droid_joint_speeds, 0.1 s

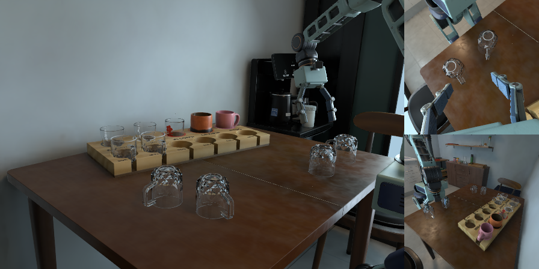R joints 41 37 17 85 -10 85 4, 406 -225 131, -38 19 -90, 45 89 0, 106. Torso joints 240. Camera -81 898 373, 65 -71 -26, -73 -68 2

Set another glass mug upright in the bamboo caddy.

[0.16, 0.24, -0.02, 0.04, -0.29, 0.49, -0.32, 0.23, 0.001]
